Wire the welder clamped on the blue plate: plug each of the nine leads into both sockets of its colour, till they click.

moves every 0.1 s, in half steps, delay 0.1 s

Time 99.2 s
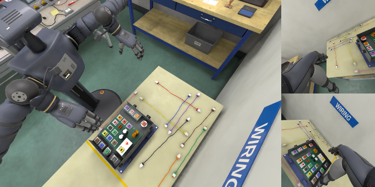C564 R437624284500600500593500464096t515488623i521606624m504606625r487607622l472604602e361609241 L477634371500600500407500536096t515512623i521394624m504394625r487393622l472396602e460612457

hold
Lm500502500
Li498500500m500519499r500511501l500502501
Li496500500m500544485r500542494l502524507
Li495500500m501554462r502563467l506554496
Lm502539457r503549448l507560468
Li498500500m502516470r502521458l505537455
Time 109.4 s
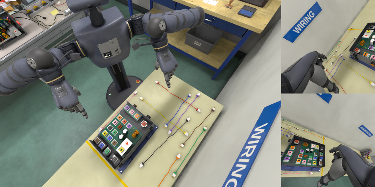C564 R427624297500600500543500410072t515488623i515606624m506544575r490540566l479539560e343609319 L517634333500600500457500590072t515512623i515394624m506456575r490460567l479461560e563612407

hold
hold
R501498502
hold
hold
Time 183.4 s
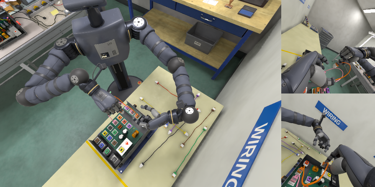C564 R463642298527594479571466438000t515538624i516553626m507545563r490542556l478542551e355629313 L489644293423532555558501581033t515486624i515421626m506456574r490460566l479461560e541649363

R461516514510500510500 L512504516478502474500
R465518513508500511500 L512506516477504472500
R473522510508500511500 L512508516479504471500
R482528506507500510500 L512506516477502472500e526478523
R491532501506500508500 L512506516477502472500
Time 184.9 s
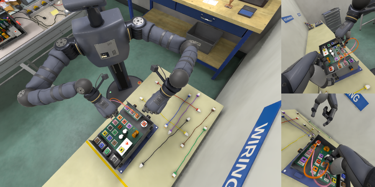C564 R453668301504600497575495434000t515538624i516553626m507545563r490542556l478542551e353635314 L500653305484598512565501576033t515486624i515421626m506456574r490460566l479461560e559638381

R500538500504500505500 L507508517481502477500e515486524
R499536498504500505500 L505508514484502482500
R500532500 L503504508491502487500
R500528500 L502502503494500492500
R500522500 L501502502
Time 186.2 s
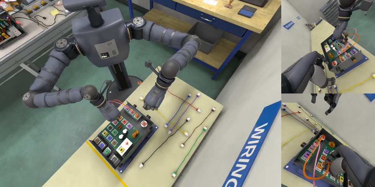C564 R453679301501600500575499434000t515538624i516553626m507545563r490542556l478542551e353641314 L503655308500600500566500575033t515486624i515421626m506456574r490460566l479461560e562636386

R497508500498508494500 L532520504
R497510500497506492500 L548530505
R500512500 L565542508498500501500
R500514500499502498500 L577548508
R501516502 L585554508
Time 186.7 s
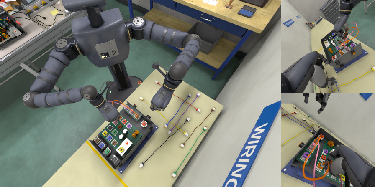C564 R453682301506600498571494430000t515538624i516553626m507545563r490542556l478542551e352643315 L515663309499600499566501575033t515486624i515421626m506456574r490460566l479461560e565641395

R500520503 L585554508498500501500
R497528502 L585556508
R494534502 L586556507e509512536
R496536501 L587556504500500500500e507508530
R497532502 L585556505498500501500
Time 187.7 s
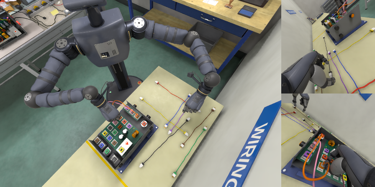C564 R453684301507600497571493430000t515538624i516553626m507545563r490542556l478542551e351644315 L562694314497600497566504575033t515486624i515421626m506456574r490460566l479461560e568650408

R500496500 L579550507
R500496500 L566542506
L552534504
L535524504
L522514504
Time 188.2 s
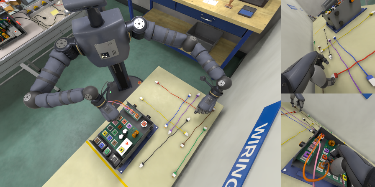C564 R453684301506600498571494430000t515538624i516553626m507545563r490542556l478542551e352643315 L581705315496600497566505575033t515486624i515421626m506456574r490460566l479461560e566653402

hold
L503500500
hold
hold
hold
Rt501511496i502491496m500500501 L500504500t500491500i500509500
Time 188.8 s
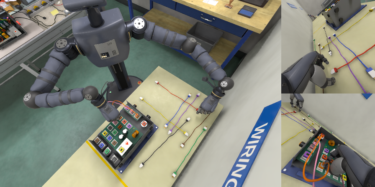C564 R453684301506600498571494430000t515538624i516553626m507545563r490542556l478542551e352643315 L583707316497600497566505575033t515486624i515421626m506456574r490460566l479461560e566654402

Rt500503498i500499498m500498503r500498502l501499503 L500510500t500488500i500512500
R497496500t500494500i499509500m500500506r500498505l501497505 L500518500t500488500i500513500
R497490500t500490500i499512500m500499506r500498509l500498504 L500524500t500490500i501514500
R495480496t500490501i499512501l500499503 L500524500t500490500i500507500
R493472493t500495500i499505500m500500502 L500520500t500491500i501507499
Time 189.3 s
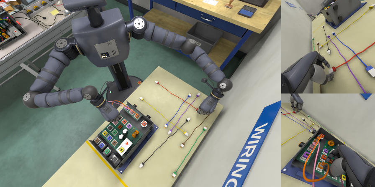C564 R453681300506600498571494430009t515530624i516564625m507543570r490540564l479539556e351642315 L583712315497600497566505575007t515470625i516439626m506456574r490460566l479461560e565656401

R489454488m500500502l500500502 L500514500t500497499i501506498r500500499
R489434488m500500502 L500510500500498500500t501494498i502511497m500500497r500500497l500499498
R490416490m500500502l500500502 Lt501491496i502513496l501500497
R494406492m499500502 L501506502500500500500t501490497m500500497r500500497l501500497
R496398495m499500502e506448498 Lt501489497m500500497r500500497l501500497
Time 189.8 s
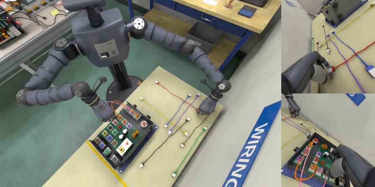C564 R450662298506600498571494430011t515528624i515565625m506543572r490540566l478539559e350634315 L583713315497600496565505576004t515468624i516442625m506456571r490460563l479461557e564656400

R496396495e512444499 Lt501490497m500500497r500500497
R494404492e508450501 Lm500500497r500500497l500500498
R495420489 Lm500500497r500500497l500500498
R495444489
R495466494 Lm500500497r500499498l500499498
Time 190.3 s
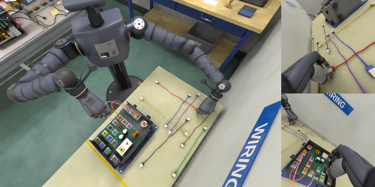C564 R448639296506600498571494430011t515528624i515566625m506543574r490540566l478539559e353622315 L583713315497600496565505576004t515468624i516442625m506456566r490460559l479461553e564657400

R498484497
Lm500500497
Lt501489497m500499498r499499499l500499499
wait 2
Lr500498499l500499499
R502502499
hold
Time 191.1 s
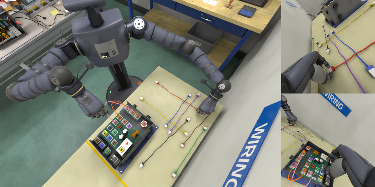C564 R448637295506600498571494430011t515528624i515566625m506543574r490540566l478539559e353621315 L583713315497600496565505576005t515468624i516442625m506455563r490458556l478458551e564657400

hold
R502500499
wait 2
R509500491502498499500 L501500502
R519500479504494499500 L501494502
R535500463508488497500 L501484502e505486506
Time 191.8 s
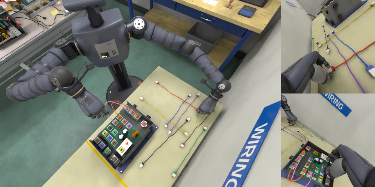C564 R449637294506600499572495431011t515528624i515566625m506543574r490540566l478539559e355622314 L583713315497600496565505576005t515468624i516442625m506455563r490457556l478458551e565656401

R550500449511482495500 L500472503498498501500
R562502436514478495500 L498458504
R571502427514474495500 L496450505498496501500
R572500426514474495500 L497444507498494501500t502489497
R570500430514476492500 L497438510497494502500
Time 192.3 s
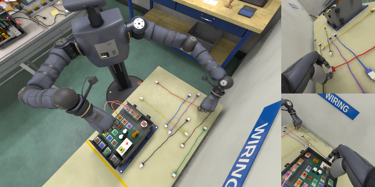C564 R465637278509599513584500446011t515528624i515566625m506543574r490540566l478539559e375624309 L582703316496600495563506577005t515468624i516442625m506455563r490457556l478458551e567651406

R562500438513480493500 L495430511497494502500
R550500447509482496500 L495428514497492502500
R540498456506486495500 L495422514497492502500
R531498471505490496500 L493410515497490502500e508468531
R519500482502494499500 L491402519497488502500e509462533
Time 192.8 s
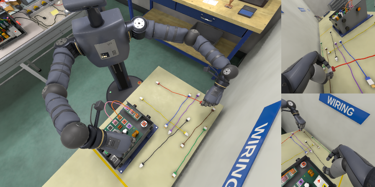C564 R479637264510596525592500461011t515528624i515566625m506543574r490540566l478539559e403619313 L581683319495600491558510581005t516468624i516442625m506455563r490457556l478458551e570645414

L491398519495486504500
L490398520495486504500
L487398517494488502500
L485400513494488502500
L481404508495488504500
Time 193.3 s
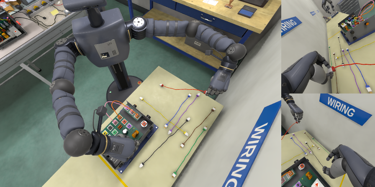C564 R481637262510596526593500463011t515528624i515566625m506543574r490540566l478539559e406618314 L578655324495599486547515587005t516468624i516442625m506455563r490457556l478458551e571637420

L477408502495488504500
L470408497495490504500
L464410491497490502500e498472480
L461412486496490501500
L456414483496492501500
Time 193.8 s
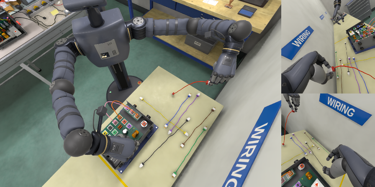C564 R481637262510596525593500463011t515528624i515566625m506543574r490540566l478539559e405618314 L571630323494598481537520591005t516468624i516442625m506455563r490457556l478458551e571631416

L450418479497492502500
L447418471497492502500
L444420467497494502500
L442422468497494500500
L441422469497492500500e477450450
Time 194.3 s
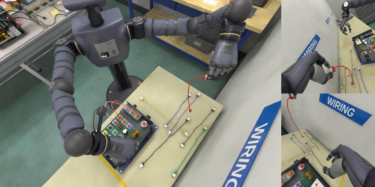C564 R481637262510596525593500463011t515528624i515566625m506543574r490540566l478539559e405618314 L557607316494597477530523592005t516468624i516442625m506455563r490457556l478458551e567621402

L441420469497492502500e473446455
L442420468497494502500
L442422468496494501500
L439424467496492501500
L438426466496492501500
